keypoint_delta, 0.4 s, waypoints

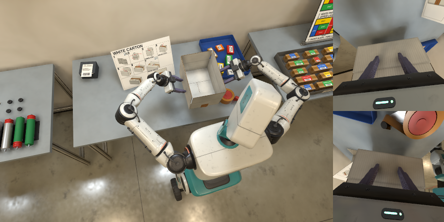R 351 1073 735, -72 69 -6, 21 14 -97, 70. L 116 1074 683, 67 69 26, -22 -15 97, 70. Base. Camera 1264, 1 91 42, 100 -1 0

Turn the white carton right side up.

R486549511516526480517500478 L508549515494527476495501474 B500500500
